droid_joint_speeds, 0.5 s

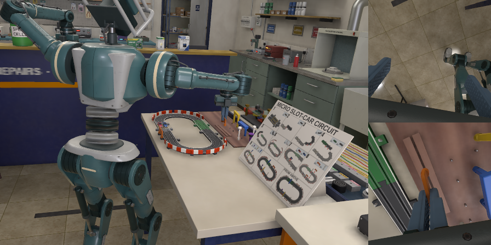R joints 79 58 -86 83 -96 83 -1, 506 -377 71, 1 -1 -100, 44 -90 1, 4. L joints 13 129 -9 107 128 -85 8, 326 445 319, 0 0 -100, 0 -100 0, 110. Torso joints 431. Base. Camera -1078 -675 581, 90 29 -33, 33 -94 6

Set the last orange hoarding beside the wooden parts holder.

[-0.14, 0.40, -0.05, 0.64, -0.09, -0.14, 0.02, 1.00, 0.00, 0.00, 0.00, 0.00, 0.00, 0.00, 0.00, 0.00, 0.001, 0.000, 0.000, 0.000]
